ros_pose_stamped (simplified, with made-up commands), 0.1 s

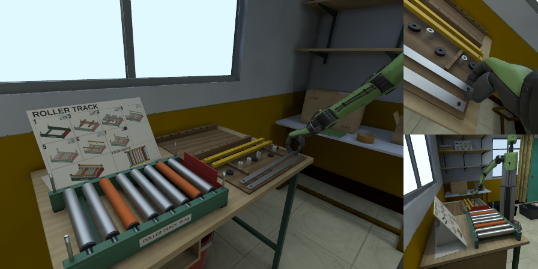R 279 -509 23, 1 -2 -100, 53 -85 2, 16, tips 15 30 124, 24 61 126, 6 61 125, -10 42 58. Base. Camera 944 348 445, -20 -92 -34, -98 20 4
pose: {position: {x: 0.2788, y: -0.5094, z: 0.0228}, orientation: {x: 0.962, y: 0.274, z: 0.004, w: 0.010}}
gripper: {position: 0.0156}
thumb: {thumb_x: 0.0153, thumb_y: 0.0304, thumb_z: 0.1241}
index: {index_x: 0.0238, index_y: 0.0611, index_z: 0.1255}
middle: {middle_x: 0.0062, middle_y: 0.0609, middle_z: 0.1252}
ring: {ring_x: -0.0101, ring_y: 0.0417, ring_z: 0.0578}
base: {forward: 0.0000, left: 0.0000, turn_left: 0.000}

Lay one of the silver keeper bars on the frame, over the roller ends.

pose: {position: {x: 0.2653, y: -0.5194, z: 0.0217}, orientation: {x: 0.962, y: 0.272, z: 0.002, w: 0.011}}
gripper: {position: 0.0011}
thumb: {thumb_x: 0.0153, thumb_y: 0.0409, thumb_z: 0.1214}
index: {index_x: 0.0235, index_y: 0.0570, index_z: 0.1242}
middle: {middle_x: 0.0056, middle_y: 0.0578, middle_z: 0.1232}
ring: {ring_x: -0.0101, ring_y: 0.0423, ring_z: 0.0559}
base: {forward: -0.0001, left: 0.0000, turn_left: 0.000}
